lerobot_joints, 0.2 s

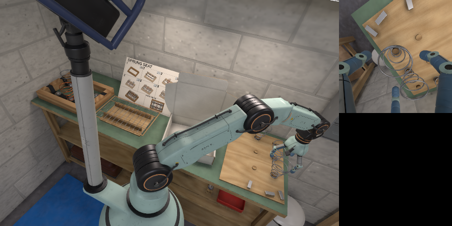R joints 49 52 56 6 68 -82, 418 -496 939, -2 0 -100, 85 52 -1, 105, tips 0 -60 146, 53 30 147, -53 31 147. Torso joints 277. Base. Camera -357 -173 1715, 69 27 -67, 42 -90 7
{"j1.pos": 48.8, "j2.pos": 52.3, "j3.pos": 55.9, "j4.pos": 5.6, "j5.pos": 67.6, "j6.pos": -82.2, "grip.pos": 74, "thumb_x.pos": 0.0, "thumb_y.pos": -60.2, "thumb_z.pos": 146.5, "index_x.pos": 52.6, "index_y.pos": 30.4, "index_z.pos": 146.8, "middle_x.pos": -52.6, "middle_y.pos": 30.7, "middle_z.pos": 146.6, "t1.pos": 277.3, "forward.pos": 0.0, "left.pos": 0.0, "turn_left.pos": 0.0}

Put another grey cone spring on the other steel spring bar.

{"j1.pos": 48.8, "j2.pos": 53.4, "j3.pos": 53.7, "j4.pos": 5.7, "j5.pos": 68.3, "j6.pos": -82.1, "grip.pos": 74, "thumb_x.pos": 0.0, "thumb_y.pos": -60.8, "thumb_z.pos": 147.1, "index_x.pos": 53.0, "index_y.pos": 30.8, "index_z.pos": 146.7, "middle_x.pos": -53.4, "middle_y.pos": 31.0, "middle_z.pos": 146.4, "t1.pos": 277.4, "forward.pos": 0.0, "left.pos": 0.2, "turn_left.pos": 0.0}
